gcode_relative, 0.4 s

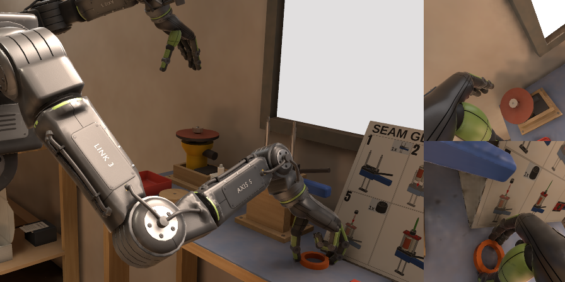R 499 -474 16, -1 -1 -100, 74 -67 0, 52, tips 15 11 125, 24 77 125, 6 78 126, -10 40 66, -22 39 59. L 569 29 345, 0 0 -100, -100 0 0, 96, tips 15 12 123, 21 -106 124, 4 -106 125, -13 -107 122, -28 -104 102. Base. Camera -291 -962 465, 69 69 -24, 71 -70 4

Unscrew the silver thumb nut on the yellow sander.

T1 G91 G1 X0.3 Y0.1 Z9.2 A0.0 B-0.1 C0.5 S35.7
T1 M100 (thumb) 0.8 9.1 -1.6
T1 M100 (index) -1.0 -5.1 -0.8
T1 M100 (middle) 0.0 -4.8 -1.4
T1 M100 (ring) 0.1 0.0 -3.2
T1 M100 (little) 0.5 -0.1 -2.3
